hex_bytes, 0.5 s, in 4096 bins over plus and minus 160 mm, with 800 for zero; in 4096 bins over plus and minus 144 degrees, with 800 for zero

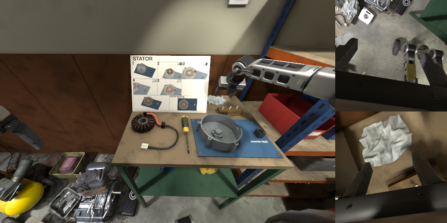R 317 335 547, 8 90 43, 98 0 -17, 70. L -413 266 161, 0 100 0, 97 0 25, 110. Base. Head -14 40. Camera 419, 0 65 76, 100 0 0

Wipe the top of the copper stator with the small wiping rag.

8237F7A198008008005D1800800800800800800000800800800800800
